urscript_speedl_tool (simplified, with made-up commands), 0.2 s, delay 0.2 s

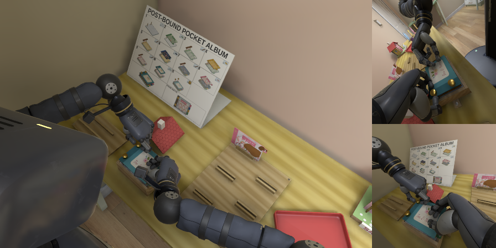R -93 807 434, -59 71 39, 54 -1 84, 8, tips 15 35 124, 23 58 126, 7 58 125, -10 40 66, -21 39 60. L -133 829 524, -1 100 0, -80 -1 60, 12, tips 18 -28 106, 18 -66 108, 6 -43 69, -10 -40 60, -22 -40 54. Base. Camera 896, 2 80 60, 100 -2 0

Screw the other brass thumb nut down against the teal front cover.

right: speedl(in_tool([0.000, 0.000, 0.000, 0.00, 0.00, 0.00]), a=5)
right: rq_move(229)
right: set_thumb([0.000, 0.000, 0.000])
right: set_index([0.000, 0.000, 0.000])
right: set_middle([0.000, 0.000, 0.000])
right: set_ring([0.000, 0.000, 0.000])
right: set_little([0.000, 0.000, 0.000])
left: speedl(in_tool([-0.001, 0.003, 0.000, 0.00, 0.02, -1.78]), a=5)
left: rq_move(225)
left: set_thumb([-0.006, 0.000, -0.002])
left: set_index([-0.005, -0.002, -0.001])
left: set_middle([0.000, 0.000, 0.000])
left: set_ring([0.000, 0.002, 0.007])
left: set_little([-0.002, 0.001, 0.006])
set_base([0.000, 0.000, 0.00])
